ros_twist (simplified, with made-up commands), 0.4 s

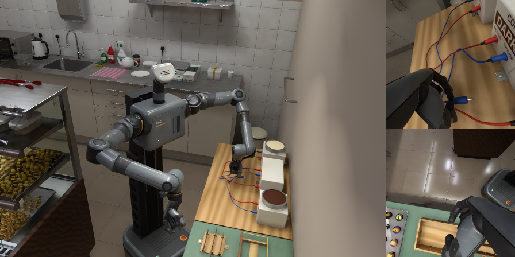R 604 -343 251, 81 -10 -58, -59 -20 -78, 13, tips 17 26 108, 26 67 109, 6 44 75, -13 40 67. L 402 335 50, 37 -18 -91, 77 -49 41, 0, tips 17 -36 107, 24 -53 109, 6 -44 67, -13 -42 59. Base. Camera 1265 -940 1254, -62 61 -49, 69 72 3

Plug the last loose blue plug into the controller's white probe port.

right_twist: {linear: {x: 0.000, y: 0.000, z: 0.000}, angular: {x: 0.00, y: 0.00, z: 0.00}}
right_gripper: {position: 0.013}
right_thumb: {thumb_x: 0.000, thumb_y: 0.000, thumb_z: 0.000}
right_index: {index_x: 0.000, index_y: 0.000, index_z: 0.000}
right_middle: {middle_x: 0.000, middle_y: 0.000, middle_z: 0.000}
right_ring: {ring_x: 0.000, ring_y: 0.000, ring_z: 0.000}
left_twist: {linear: {x: -0.005, y: 0.022, z: -0.003}, angular: {x: -0.06, y: 0.03, z: 0.14}}
left_gripper: {position: 0.000}
left_thumb: {thumb_x: 0.000, thumb_y: 0.000, thumb_z: 0.000}
left_index: {index_x: 0.000, index_y: 0.000, index_z: 0.000}
left_middle: {middle_x: 0.000, middle_y: 0.000, middle_z: 0.000}
left_ring: {ring_x: 0.000, ring_y: 0.000, ring_z: 0.000}
cmd_vel: {linear: {x: 0.000, y: 0.000}, angular: {z: 0.000}}
